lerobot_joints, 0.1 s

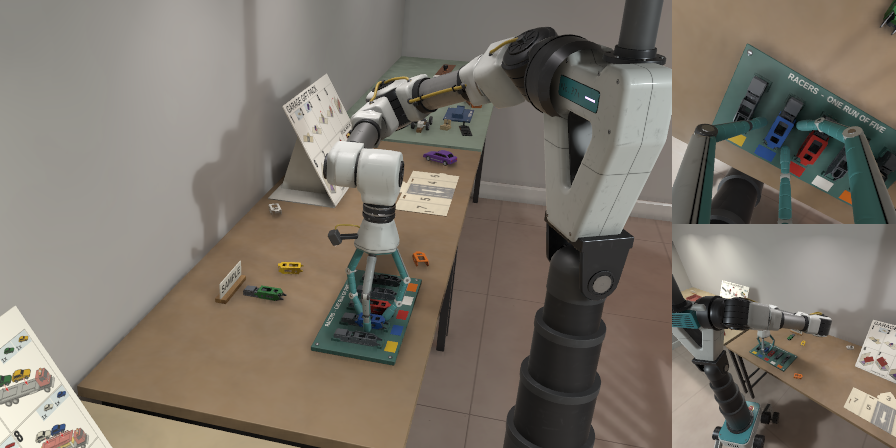R joints 49 58 -72 126 -119 85 3, 323 -162 25, 2 5 -100, -45 -89 -6, 48, tips 0 -36 200, 23 15 199, -22 16 199. Torso joints 387. Base. Camera 641 972 746, -19 -89 -41, -98 19 3
{"j1.pos": 48.6, "j2.pos": 57.8, "j3.pos": -72.0, "j4.pos": 126.3, "j5.pos": -118.7, "j6.pos": 84.5, "j7.pos": 2.5, "grip.pos": 27, "thumb_x.pos": 0.0, "thumb_y.pos": -35.9, "thumb_z.pos": 200.3, "index_x.pos": 23.3, "index_y.pos": 15.2, "index_z.pos": 199.1, "middle_x.pos": -22.4, "middle_y.pos": 15.5, "middle_z.pos": 199.2, "t1.pos": 387.1, "forward.pos": 0.0, "left.pos": 0.0, "turn_left.pos": 0.0}

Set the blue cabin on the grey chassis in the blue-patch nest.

{"j1.pos": 48.6, "j2.pos": 57.8, "j3.pos": -72.0, "j4.pos": 126.3, "j5.pos": -118.7, "j6.pos": 84.5, "j7.pos": 2.5, "grip.pos": 31, "thumb_x.pos": 0.0, "thumb_y.pos": -34.9, "thumb_z.pos": 199.1, "index_x.pos": 25.9, "index_y.pos": 15.9, "index_z.pos": 199.0, "middle_x.pos": -25.9, "middle_y.pos": 16.3, "middle_z.pos": 199.1, "t1.pos": 387.1, "forward.pos": 0.0, "left.pos": -0.1, "turn_left.pos": 0.0}
